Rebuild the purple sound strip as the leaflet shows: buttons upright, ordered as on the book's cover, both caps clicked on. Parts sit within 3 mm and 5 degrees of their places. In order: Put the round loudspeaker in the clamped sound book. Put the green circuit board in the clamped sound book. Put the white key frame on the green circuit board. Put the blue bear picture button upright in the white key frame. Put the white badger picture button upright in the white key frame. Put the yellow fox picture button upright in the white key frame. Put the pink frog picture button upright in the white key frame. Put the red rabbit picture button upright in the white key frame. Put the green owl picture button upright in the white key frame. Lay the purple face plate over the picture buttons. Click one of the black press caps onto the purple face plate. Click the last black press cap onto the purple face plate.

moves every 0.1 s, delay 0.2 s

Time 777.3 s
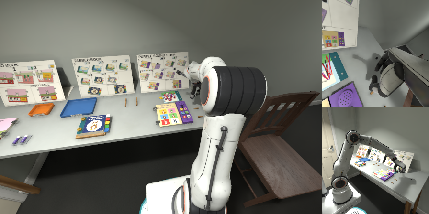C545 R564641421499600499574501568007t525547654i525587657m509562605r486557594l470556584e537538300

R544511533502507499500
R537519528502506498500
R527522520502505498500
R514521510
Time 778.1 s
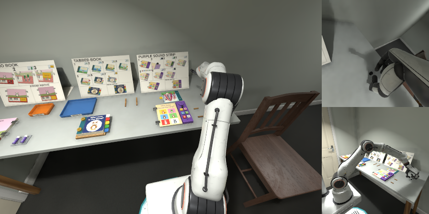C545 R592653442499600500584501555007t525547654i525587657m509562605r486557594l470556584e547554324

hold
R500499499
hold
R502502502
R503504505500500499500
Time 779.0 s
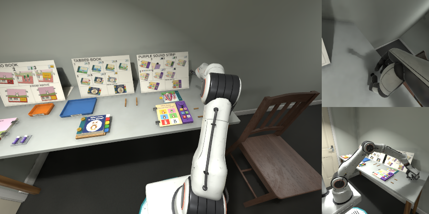C545 R593656444500600500584500555007t525547654i525587657m509562605r486557594l470556584e547556326

R499503499
hold
R500499499
Rt500503500i500497499
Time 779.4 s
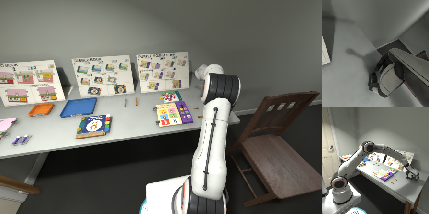C545 R592657444501600500584499555007t525547654i525587657m509562605r486557594l470556584e547557327

Rt500505500i501495500
hold
Rt500503500i501495500
Rt500502500i500495500
Rt500502500i500495500
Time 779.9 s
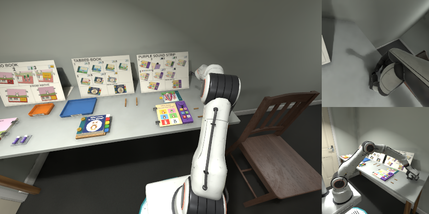C545 R592657444501600500584499555000t525551654i526583657m509562605r486557594l470556584e547557327

Rt500500499i500498498r500500499
Rt500502498i500497497m500500497r500500497l500500498
Rm500500496r500500496l500500496
Rt500504499i500497499m500500495r500500496
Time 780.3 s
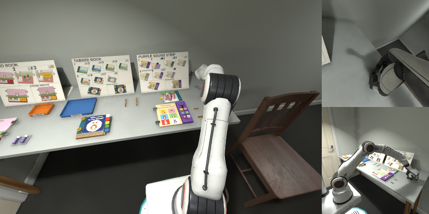C545 R592657444501600500584499555000t524551654i526580656m509562605r486557594l470556584e547557327

Rm500500496r500501496l501501497
Rm500500496l500501497
Rr499501497
R500498499
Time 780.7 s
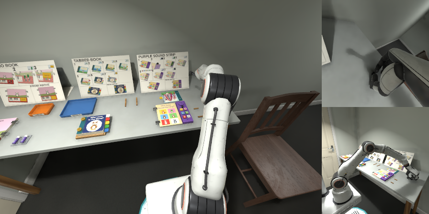C545 R592657444501600500584499555000t524552654i526579656m509562599r486557588l470556580e547557327

R500490499
R499480497500501500500
R492468488500503500500i501496499m500501499r500501499
R483463476500504500500t501504498i501495498m500501498r500501498l501501498
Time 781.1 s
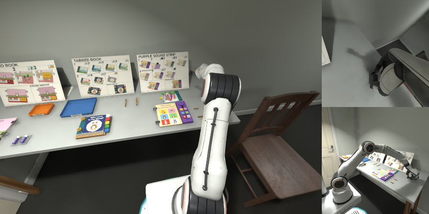C545 R592655444501600500584499555000t524553654i526579656m509562597r486558586l469557578e547556326

R475470463500506500500t501505498m500501497r500501497
R469481454499507500500t501506497i501494497m500500496r500501497l500501497
R467491451499508500500
R465496449499509501500t500508497i501493497m500501497r500501497l500501498
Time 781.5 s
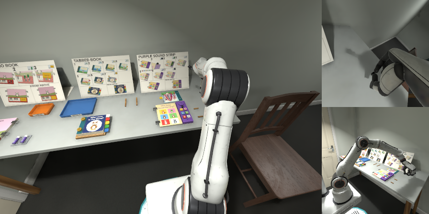C545 R586643435501600501587499549000t525553654i526579657m509563595r486559584l470558576e543547316

R466499449498509501500
R466500449498509500500m500501498r500502498l501501498
R466500449498509500500
R465500448498509501500
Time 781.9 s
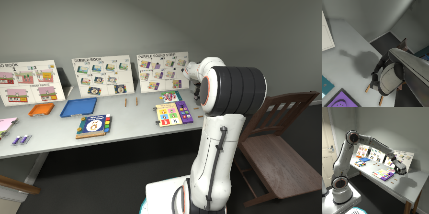C545 R570641411501600502593499537000t525553655i526579657m509564591r486560581l469559574e536538300

R466501449498508501500
R466504449498508501500
R469509454498507501500
R474513460497505501500
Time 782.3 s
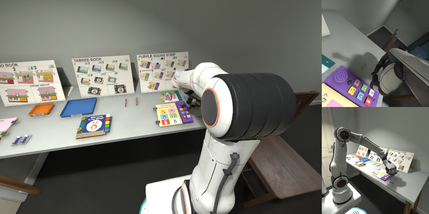C545 R555641389501600502597498525000t524553655i526579657m509564590r486561580l469559573e532533284

R482516473497504501500
R491516486
R497511495
hold
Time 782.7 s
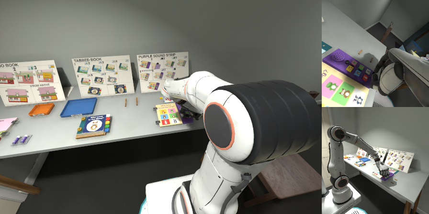C545 R546646376502600502598498518000t524553655i526579657m509564590r486561580l469559573e532531276

R500500499
hold
R500500499500500501500
hold
